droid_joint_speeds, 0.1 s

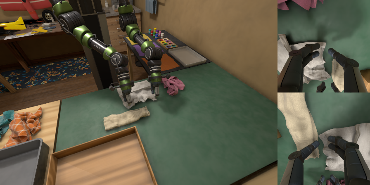R joints -36 29 45 -37 -43 -123, 604 90 57, 7 0 -100, -100 1 -7, 22, tips 0 -20 146, 12 19 147, -12 19 147. L joints 7 11 73 19 -42 151, 606 261 57, 7 0 -100, 97 -21 7, 21, tips 0 20 146, 12 -18 147, -12 -19 147. Torso joints 752. Base. Camera 1090 9 600, -68 21 -70, 33 94 -4

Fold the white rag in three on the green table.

[-0.02, -0.02, -0.10, -0.23, 0.17, 0.20, 0.83, 0.000, 0.000, 0.000, 0.000, 0.000, 0.000, 0.000, 0.000, 0.000, -0.04, -0.05, -0.05, -0.01, 0.26, 0.05, 0.83, 0.000, 0.000, 0.000, 0.000, 0.000, 0.000, 0.000, 0.000, 0.000, 0.000, 0.000, 0.000, 0.00]
